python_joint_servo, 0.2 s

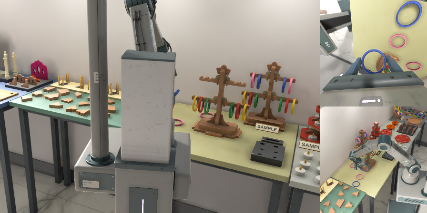R joints -23 38 -28 100 -2 66 87, 503 -44 171, -36 -31 -88, 93 -3 -37, 75. Torso joints 512. Base. Camera -1018 -86 692, 93 6 -36, 8 -100 4
arm.servo_j([-0.402, 0.672, -0.484, 1.745, -0.044, 1.155, 1.521])
arm.gripper.move(0.075)
torso.move(0.512)
base.move(0.000, 0.000, 0.000)

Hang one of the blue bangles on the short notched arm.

arm.servo_j([-0.443, 0.722, -0.558, 1.657, -0.134, 1.233, 1.602])
arm.gripper.move(0.071)
